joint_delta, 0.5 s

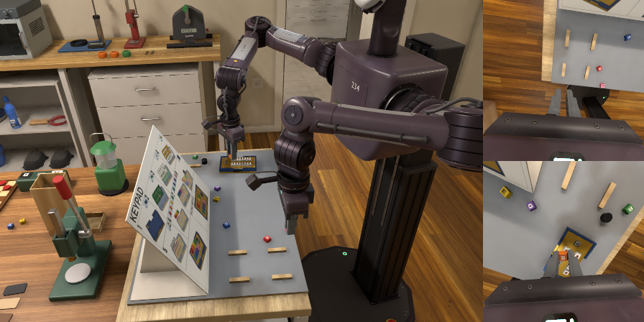R joints 109 54 -117 115 -74 5 -48, 426 -237 81, 0 0 -100, 30 -96 0, 17. L joints 137 58 -128 121 -81 21 -43, 408 269 189, 0 0 -100, -18 -98 0, 10. Torso joints 685. Base. Camera 668 855 800, -20 -81 -56, -96 26 -3

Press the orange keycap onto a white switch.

R501535482581507468869483 L500499500499500500500501 B500500500
